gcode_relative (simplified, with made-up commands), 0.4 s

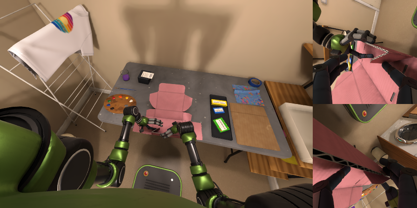R 420 9 798, -13 60 -79, -79 41 45, 71, tips 0 -42 145, 12 42 146, -12 49 147. L 435 74 843, 3 -92 -40, -11 39 -91, 79, tips 0 49 145, 12 -47 147, -12 -47 146. Base. Camera 102 14 1650, 54 12 -83, 21 -98 0

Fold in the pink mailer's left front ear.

T1 G91 G1 X-0.3 Y-0.4 Z0.3 A0.0 B0.0 C0.0 S68.4
T1 M100 (thumb) 0.0 -1.8 -0.1
T1 M100 (index) 0.0 1.2 0.0
T1 M100 (middle) 0.0 1.5 -0.1
T2 G91 G1 X-13.7 Y-9.8 Z-2.2 A-0.2 B0.0 C-0.1 S78.2
M100 (base) -0.3 0.0 0.0
